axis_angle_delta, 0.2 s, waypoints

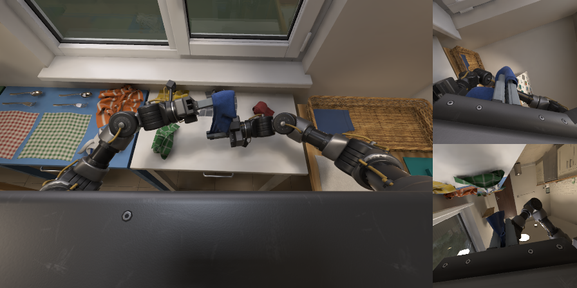R 434 25 951, -11 99 -10, -99 -11 0, 4. L 458 -6 1122, 18 -97 16, -53 4 84, 4. Base. Head 0 64. Camera 112 0 1538, 44 0 -90, 0 -100 0

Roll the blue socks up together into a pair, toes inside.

right position: 0.0 0.1 0.0; rotation: -0.22 -0.05 0.97 0.1; gripper: 0.5
left position: 0.0 0.0 -0.3; rotation: -0.18 0.97 -0.18 8.3; gripper: 0.5
base: 0.0 0.0 0.0
